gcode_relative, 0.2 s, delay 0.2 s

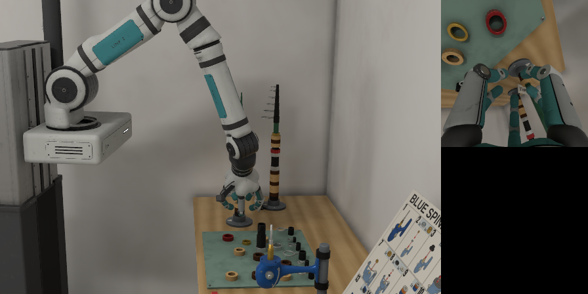R 508 144 87, -4 52 -85, -6 85 52, 47, tips 0 -31 146, 30 -9 146, 19 26 147, -19 26 147, -30 -10 147. Camera 629 -1504 681, -11 96 -25, 99 11 1

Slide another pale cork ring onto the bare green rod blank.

G91 G1 X14.4 Y-38.0 Z8.4 A-8.0 B-0.5 C0.0 S47.6
